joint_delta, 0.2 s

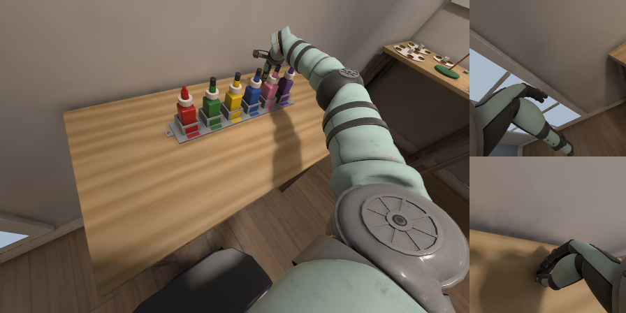R joints 87 70 -74 39 -122 63 -154, 693 -593 16, 0 0 -100, 71 -71 0, 11, tips 13 27 105, 18 50 105, 3 51 105. L joints 120 115 -64 120 131 -112 88, 441 387 285, 0 0 -100, -95 -30 0, 81, tips 13 10 103, 18 -89 104, 3 -90 105. Torso joints 118. Base. Camera 217 -47 405, 38 -41 -83, -53 -83 17

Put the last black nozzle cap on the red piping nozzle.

R511517494530491517510489t500503499i500499499m500499499 L500501500500500500500500 B500500500
